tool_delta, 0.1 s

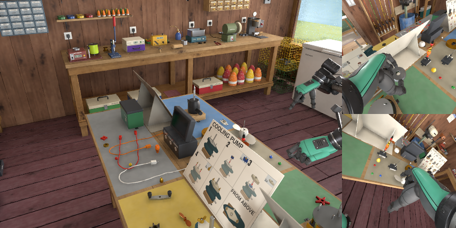R 633 576 1163, 0 100 0, -100 0 -8, 72, tips 15 -12 123, 15 106 124, 6 44 74, -10 40 66, -22 39 59. L 459 586 776, -2 90 43, 100 -1 7, 26, tips 16 -19 107, 17 -75 108, 6 -45 63, -10 -43 55, -22 -42 51. Base. Camera 1657, -1 46 89, 100 1 0

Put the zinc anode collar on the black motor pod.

R499500500500500500499t500500500i500500500m500500500r500500500l500500500 L501500500500500500485t501488497i502512496m500500500r500501500l500500500 B501492502
